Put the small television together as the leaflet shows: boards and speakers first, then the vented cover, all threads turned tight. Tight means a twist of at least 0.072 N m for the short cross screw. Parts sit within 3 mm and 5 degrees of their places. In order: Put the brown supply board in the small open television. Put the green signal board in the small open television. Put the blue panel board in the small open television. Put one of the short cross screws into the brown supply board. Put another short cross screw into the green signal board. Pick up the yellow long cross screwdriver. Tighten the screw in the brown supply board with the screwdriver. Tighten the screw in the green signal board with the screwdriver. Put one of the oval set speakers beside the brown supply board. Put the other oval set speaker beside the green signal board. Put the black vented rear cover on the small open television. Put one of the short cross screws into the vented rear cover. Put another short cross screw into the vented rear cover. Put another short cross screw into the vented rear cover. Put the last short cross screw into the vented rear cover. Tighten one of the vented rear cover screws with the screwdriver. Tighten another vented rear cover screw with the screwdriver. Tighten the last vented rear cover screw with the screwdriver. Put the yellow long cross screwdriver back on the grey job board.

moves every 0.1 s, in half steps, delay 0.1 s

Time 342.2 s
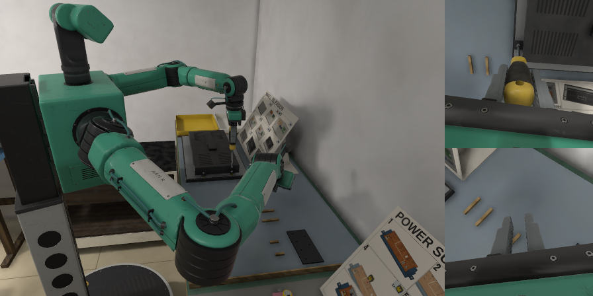C526 R551640462536571561586500450018e493592344 L510624519499600500487500599033e445574584

L499498499500386500500e501490496
L500498500499378499500
L500496500499378499500
L499496501499376499500
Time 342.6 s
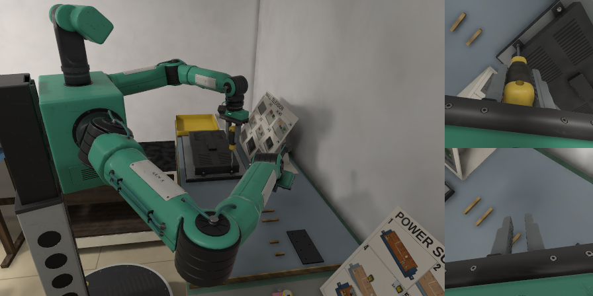C526 R551640462536571561586500450018e493592344 L510624518499600500419499559033e445572584

L499498501500376500500
L499498501500376500500
L500498500500376500500
L500498503500374500500
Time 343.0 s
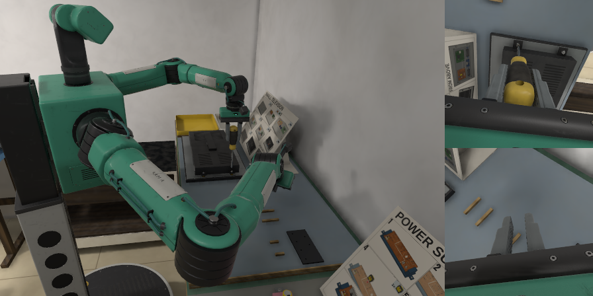C526 R551640462536571561586500450018e493592344 L510624518499600500407499463033e444571584

L499498504499376499500e500484497
L497496503499376499500
L497496503500376500500
L497498503500376500500
